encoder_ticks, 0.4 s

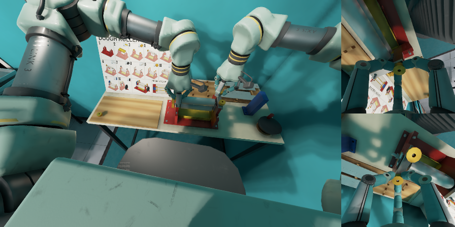R joints 104 32 -98 101 -112 106 125, 496 -141 149, 0 0 -100, 2 100 0, 18, tips 0 -16 146, 13 8 146, -17 9 146. L joints 111 19 -106 110 -101 90 -113, 426 39 135, 0 0 -100, -99 -12 0, 18, tips 0 19 132, 12 -9 131, -14 -9 131. Torso joints 311. Base. Camera 97 12 514, 56 10 -83, 18 -98 0
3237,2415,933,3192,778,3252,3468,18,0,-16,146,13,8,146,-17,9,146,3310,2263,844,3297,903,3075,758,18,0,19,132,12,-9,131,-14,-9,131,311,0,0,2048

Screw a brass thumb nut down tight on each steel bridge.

3236,2414,933,3190,777,3253,3471,27,0,-21,145,17,11,146,-21,11,147,3310,2264,844,3299,902,3074,755,26,0,24,132,17,-11,131,-18,-11,131,311,0,0,2048
